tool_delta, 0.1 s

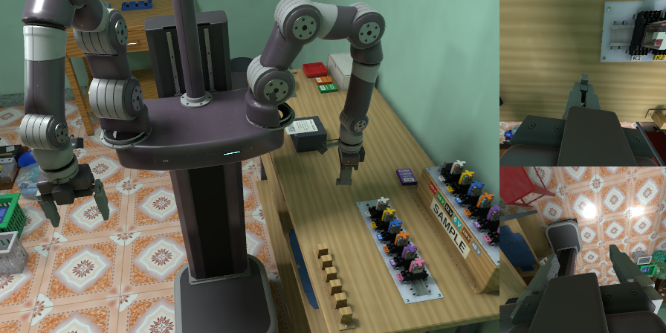R -387 661 626, 0 100 0, -99 0 -16, 94. L 270 906 995, 0 100 1, -5 1 -100, 11. Base. Camera 985, -2 65 76, 100 3 0

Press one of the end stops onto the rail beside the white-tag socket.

R501499500 L547524486499500489489 B500500500
